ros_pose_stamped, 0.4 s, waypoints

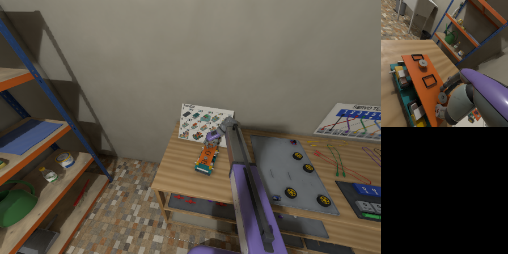R 736 155 912, 2 -1 -100, -24 97 -1, 31, tips 15 25 122, 24 71 123, 6 71 123, -9 31 78, -19 32 70. Base. Camera 40 185 1680, 75 13 -65, 17 -99 0
pose: {position: {x: 0.7358, y: 0.1550, z: 0.9119}, orientation: {x: -0.119, y: 0.993, z: -0.005, w: 0.010}}
gripper: {position: 0.0310}
thumb: {thumb_x: 0.0145, thumb_y: 0.0248, thumb_z: 0.1218}
index: {index_x: 0.0243, index_y: 0.0709, index_z: 0.1232}
middle: {middle_x: 0.0064, middle_y: 0.0707, middle_z: 0.1228}
ring: {ring_x: -0.0091, ring_y: 0.0313, ring_z: 0.0781}
little: {little_x: -0.0185, little_y: 0.0323, little_z: 0.0699}
base: {forward: 0.0000, left: 0.0000, turn_left: 0.000}

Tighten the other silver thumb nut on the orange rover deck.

pose: {position: {x: 0.7367, y: 0.1556, z: 0.9124}, orientation: {x: -0.413, y: 0.911, z: -0.003, w: 0.001}}
gripper: {position: 0.0204}
thumb: {thumb_x: 0.0145, thumb_y: 0.0298, thumb_z: 0.1218}
index: {index_x: 0.0233, index_y: 0.0639, index_z: 0.1232}
middle: {middle_x: 0.0064, middle_y: 0.0657, middle_z: 0.1228}
ring: {ring_x: -0.0087, ring_y: 0.0310, ring_z: 0.0774}
little: {little_x: -0.0181, little_y: 0.0325, little_z: 0.0698}
base: {forward: -0.0002, left: 0.0002, turn_left: 0.000}
